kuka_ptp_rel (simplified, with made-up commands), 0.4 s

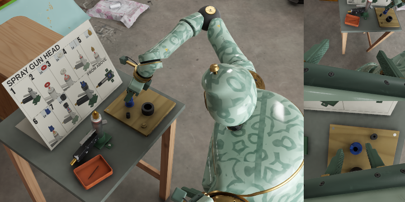R joints 135 57 -115 124 -126 85 45, 544 -252 75, 40 -1 -92, -3 -100 0, 50. L joints 78 80 31 142 -88 127 -4, 276 272 317, 61 -45 -65, -59 -80 -1, 110. Torso joints 156. Base. Camera 213 651 1125, 17 -64 -75, -96 -27 1

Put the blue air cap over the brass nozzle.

R: PTP_REL {A1 -4.33, A2 -0.06, A3 -0.98, A4 -0.07, A5 -3.61, A6 -3.22, A7 2.34}
